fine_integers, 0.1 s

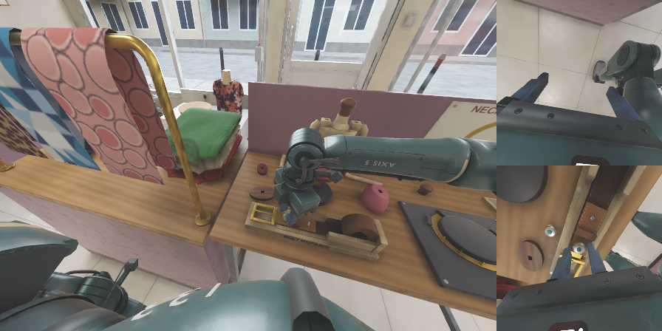R 379 -16 838, 0 0 -100, -82 -57 0, 31. L 105 340 608, -1 0 -100, -1 -100 0, 110. Base. Camera 111 22 1220, 73 19 -65, 26 -97 0
37873,-1570,83802,-27834,14549,-71,3072,10483,34011,60757,31380,-96,-132,11000,0,0,0

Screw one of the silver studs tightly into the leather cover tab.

37873,-1573,83802,-30640,6846,-66,3072,10483,34035,60737,31386,-94,-136,11000,3,-5,-1
